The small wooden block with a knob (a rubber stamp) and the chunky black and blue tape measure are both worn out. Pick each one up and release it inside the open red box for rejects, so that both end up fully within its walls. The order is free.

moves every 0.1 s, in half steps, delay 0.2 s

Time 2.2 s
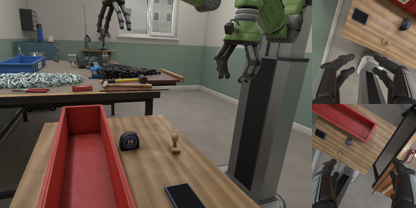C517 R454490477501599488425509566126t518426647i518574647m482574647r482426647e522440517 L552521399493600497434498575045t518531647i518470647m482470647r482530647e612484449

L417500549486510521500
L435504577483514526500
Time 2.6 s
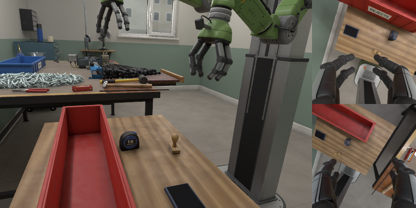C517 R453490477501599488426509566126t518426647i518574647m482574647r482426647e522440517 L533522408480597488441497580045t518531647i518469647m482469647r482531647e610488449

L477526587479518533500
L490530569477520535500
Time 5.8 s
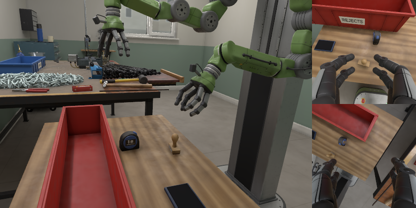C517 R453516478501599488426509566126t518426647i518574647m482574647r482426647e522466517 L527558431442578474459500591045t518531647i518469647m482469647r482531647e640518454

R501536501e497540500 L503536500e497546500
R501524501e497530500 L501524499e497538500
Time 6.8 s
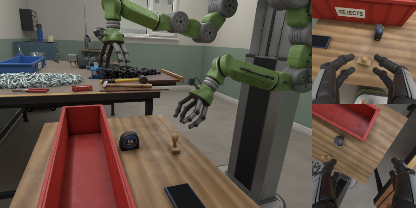C517 R454527478501599488426509566126t518426647i518574647m482574647r482426647e522477517 L527569431442578474459500591045t518531647i518469647m482469647r482531647e640530454

L483546494t500495500i500505500m500505500r500495500
L479556492t500495500i500505500m500505500r500495500
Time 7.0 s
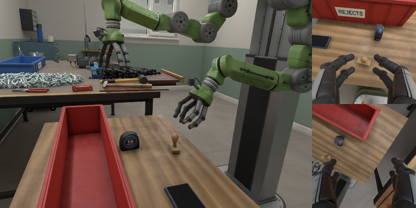C517 R454527478501599488426509566126t518426647i518574647m482574647r482426647e522477517 L527571431442578474459500591045t518531647i518469647m482469647r482531647e639530454

L480554494t500495500i500505500m500505500r500495500
L483546494t500497499i500504499m500504499r500496499
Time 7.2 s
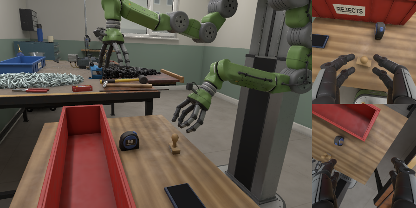C517 R454527478501599488426509566126t518426647i518574647m482574647r482426647e522477517 L525575430442578474459500591041t518528647i518471647m482471647r482529647e638531454

L489534494t500488497i500517495m500517495r500483495
L494522497t500497500i500503500m500503500r500497500
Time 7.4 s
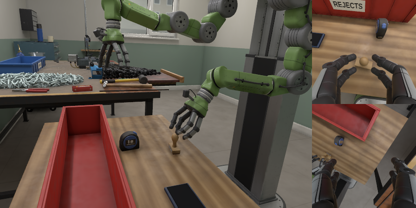C517 R453527478501599488426509566126t518426647i518574647m482574647r482426647e522477517 L523581430442578474459500591035t518525647i518474647m482474647r482526647e636532454

L497510500t500498501i500502501m500502501r500498501
Lt500499501i500500502m500500502r500500502
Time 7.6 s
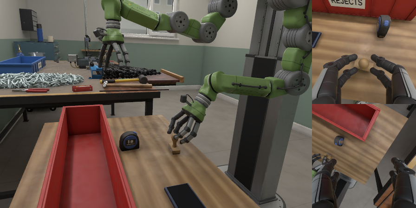C517 R453527478501599488426509566126t518426647i518574647m482574647r482426647e522477517 L521586429442578474459500591019t518518645i518483644m482483644r482517644e634533454

Lt500497501
Lt500496500i500504500m500504500r500496500
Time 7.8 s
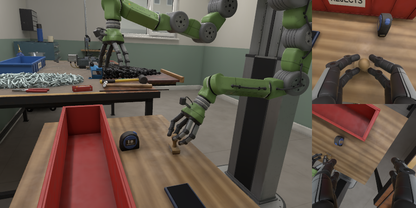C517 R454527478501599488426509566126t518426647i518574647m482574647r482426647e522477517 L520587429442578474459500591022t518519646i518481646m482481646r482519646e633533454

Lt500496500i500504500m500504500r500496500
Lt500495500i500504500m500504500r500496500
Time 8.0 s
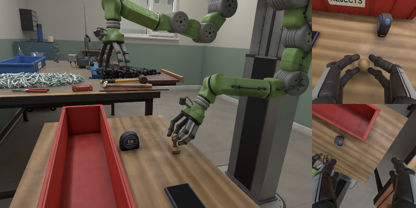C517 R454527478501599488426509566126t518426647i518574647m482574647r482426647e522477517 L520587429442578474459500591017t518517647i518483646m482483646r482517646e633533454

Lt500496500i500504500m500504500r500496500
Lt500495500i500504500m500504500r500496500
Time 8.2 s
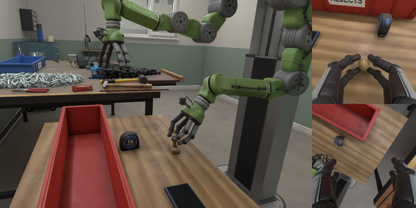C517 R453527478501599488426509566126t518426647i518574647m482574647r482426647e522477517 L520587429442578474459500591013t518514646i518486646m482486646r482514646e633533454

Lt500495500i500504500m500504500r500496500
Lt500495500i500504500m500504500r500496500
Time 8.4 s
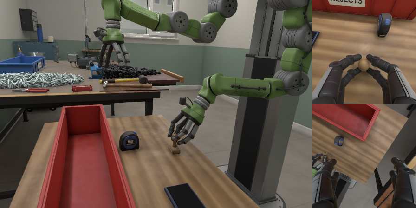C517 R453527478501599488426509566126t518426647i518574647m482574647r482426647e522477517 L520587429442578474459500591009t518512647i518487646m482487646r482513646e633533454

Lt500495500i500505500m500504500r500496500
Li500505500m500499500r500498500
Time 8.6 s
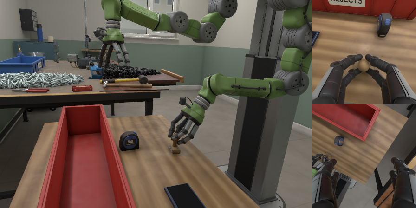C517 R453527478501599488426509566126t518426647i518574647m482574647r482426647e522477517 L520587429442578474459500591002t518508647i518490646m482490646r482510646e633533454

Lt500497499i500504499m500504499r500496499
Lt500486492i500520489m500521489r500480489
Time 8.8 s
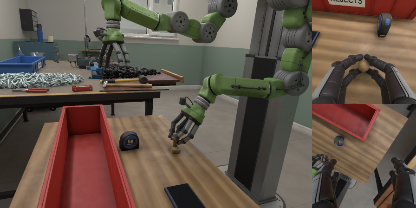C517 R454527478501599488426509566126t518426647i518574647m482574647r482426647e522477517 L520586429442578474459500591000t519506647i518491647m482490647r482509647e633533454

Lt500476485i500534477m500535478r500466478
Lt500472480i500539470m500541470r500461470
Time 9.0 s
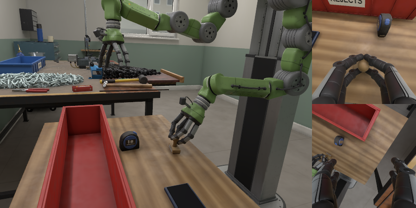C517 R454527478501599488426509566126t518426647i518574647m482574647r482426647e522477517 L521586429442578474459500591000t519506647i518492647m482491647r482508647e633533454

L500494500t500477485i500533477m500532478r500469479
L500476500499502501500t500483491i500525485m500524486r500477487
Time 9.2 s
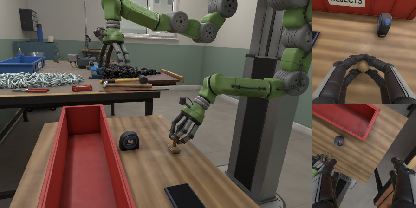C517 R454527478501599488426509566126t518426647i518574647m482574647r482426647e522477517 L521586429442578474459500591000t519504646i518494646m482494645r482504645e633533454

L497452500t500488494i500519490m500518491r500484492
L494428500500502500500
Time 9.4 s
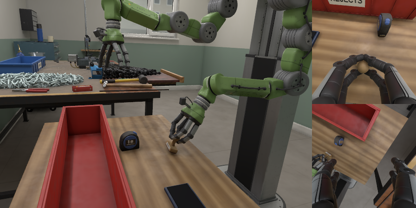C517 R453527478501599488426509566126t518426647i518574647m482574647r482426647e522477517 L520586429442578474459500591000t519503645i518494646m482494645r482504644e634533454

L485412498r500483491
L468402495500502500500t500484491i500523487m500522487r500479488
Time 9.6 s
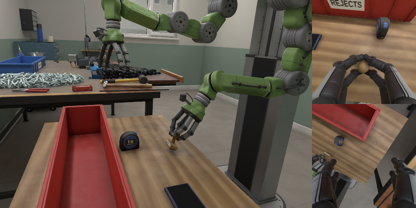C517 R453527478501599488426509566126t518426647i518574647m482574647r482426647e522477517 L520581429442577475460500592000t519504646i518494646m482494645r482505645e634533454

L445404491499502499500t500481489i500527484m500526484r500475485
L424418486500502497500t500479487i500530480m500530481r500472481
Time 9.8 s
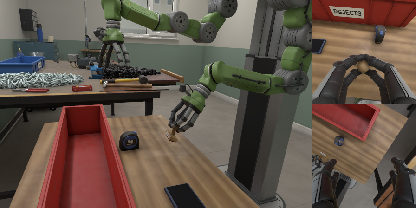C517 R454527478501599488426509566126t518426647i518574647m482574647r482426647e522477517 L518570428442577475461500592000t519504646i518494646m482494645r482505645e629532453

L409434484501502499500t500476485i500534477m500533478r500468478
L399450482501504499500t500479487i500530480m500529481r500472481
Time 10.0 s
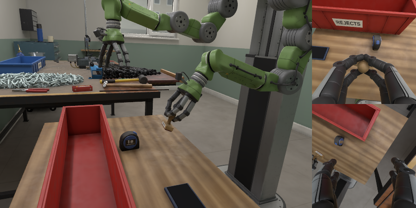C517 R454527478501599488426509566126t518426647i518574647m482574647r482426647e522477517 L511560427442577475462501592000t519504646i518494646m482494645r482504645e618532452

L396462482t500476485i500534477m500533478r500469479
L393470482501502499500t499474483i500537473m500536474r500465475
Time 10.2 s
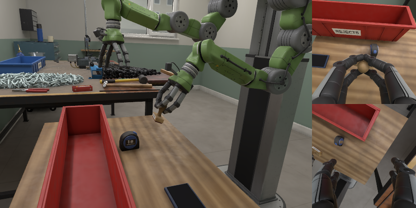C517 R453527478501599488426509566126t518426647i518574647m482574647r482426647e522477517 L500554425442578477462500593000t519504645i518494646m482495645r482504645e605531450

L392478480500502497500t499473481i500538471m500537472r500464473
L390484479500502497500
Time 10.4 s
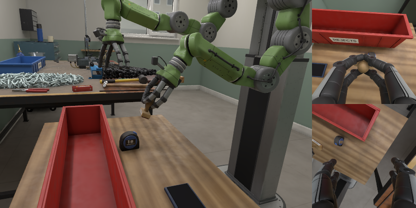C517 R453527478501599488426509566126t518426647i518574647m482574647r482426647e522477517 L491551423442578477463500593000t519504645i518494646m482495645r482504645e599530449

L389490480501504499500
L389494480503504497500t500473482
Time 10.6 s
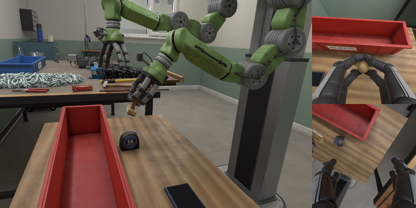C517 R453527478501599488426509566126t518426647i518574647m482574647r482426647e522477518 L476548421444580478464501593000t518503645i518494646m482495645r482504645e581524446

L390494479502502496500
L392496480502502496500
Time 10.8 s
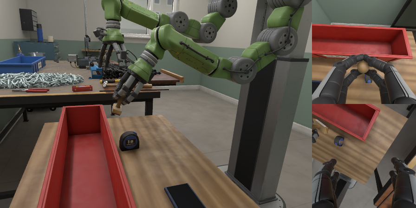C517 R453527478501599488426509566126t518426647i518574647m482574647r482426647e522477518 L467548419444580479465500594000t518503645i518494646m482495645r482504645e575521445

L400496484502504496500
L416496486502502496500
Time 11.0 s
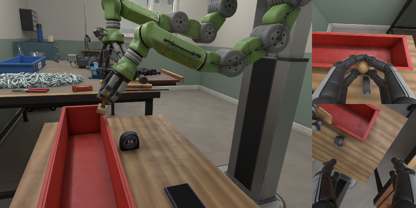C517 R453527478501599488426509566126t518426647i518574647m482574647r482426647e522477518 L452547416447582480466501594000t518503645i518494646m482495645r482504645e557509441

L435496489503502497500
L456496494501502499500
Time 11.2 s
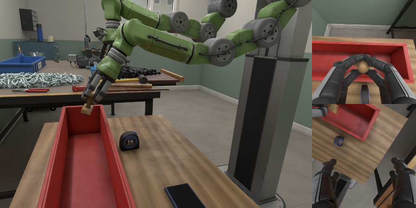C517 R453527478501599488426509566126t518426647i518574647m482574647r482426647e522477518 L443547415448583481467501594000t518503645i518494646m482495645r482504645e552504440

L476498498
L493500501501500501500
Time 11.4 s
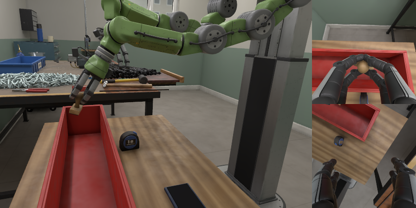C517 R453527478501599488426509566126t518426647i518574647m482574647r482426647e523477518 L434547413450585483468500595000t518503645i518494646m482495645r482504645e541490438

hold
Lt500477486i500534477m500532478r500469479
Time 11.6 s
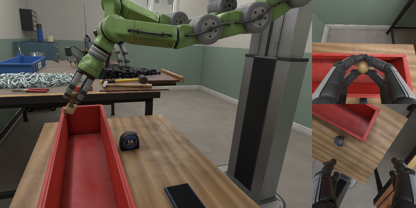C517 R453527478501599488426509566126t518426647i518574647m482574647r482426647e523477518 L432547413450585483468501595000t518503645i518494646m482495645r482504645e540487438

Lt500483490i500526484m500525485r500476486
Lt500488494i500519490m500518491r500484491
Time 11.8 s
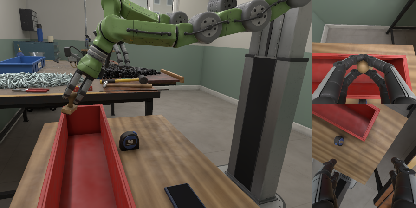C517 R453527478501599488426509566126t518426647i518574647m482574647r482426647e523477518 L432547413450585483468500595000t518503645i518494646m482495645r482504645e540487438

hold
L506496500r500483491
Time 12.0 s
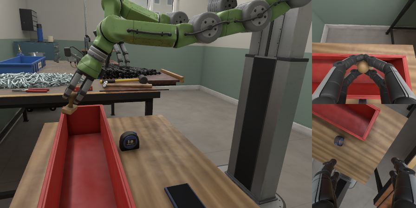C517 R453527478501599488426509566126t518426647i518574647m482574647r482426647e522477518 L432547413450585483468500595000t518503645i518494646m482495645r482504645e540488438

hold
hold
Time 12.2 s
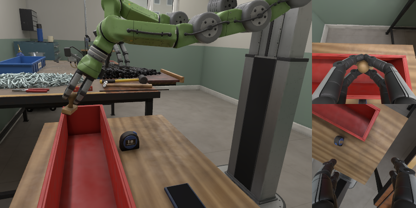C517 R453527478501599488426509566126t518426647i518574647m482574647r482426647e522477518 L432547413450585483468500595000t518504646i518494646m482494646r482505645e540488438

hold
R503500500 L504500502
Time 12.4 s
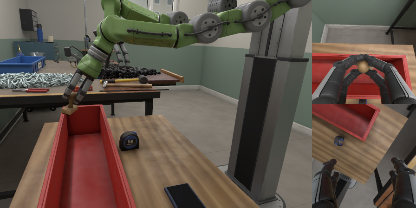C517 R453527478501599488426509566126t518426647i518574647m482574647r482426647e522477518 L432547413450585483468500595000t518504646i518494646m482494646r482505645e540488438

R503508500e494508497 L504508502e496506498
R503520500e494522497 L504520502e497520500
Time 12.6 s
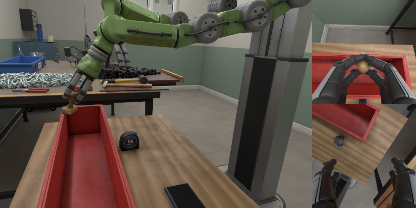C517 R453527478501599488426509566126t518426647i518574647m482574647r482426647e522477518 L432547413450585483468500595000t518504646i518494646m482494646r482505645e540488438

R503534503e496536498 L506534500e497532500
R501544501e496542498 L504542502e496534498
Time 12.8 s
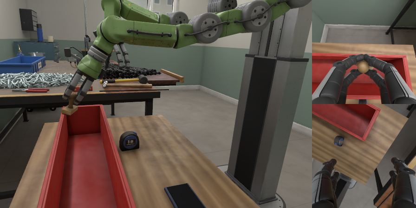C517 R453528478501599488426509566126t518426647i518574647m482574647r482426647e522478517 L432548413449585483468500595000t518504646i518494646m482494646r482505645e540489438

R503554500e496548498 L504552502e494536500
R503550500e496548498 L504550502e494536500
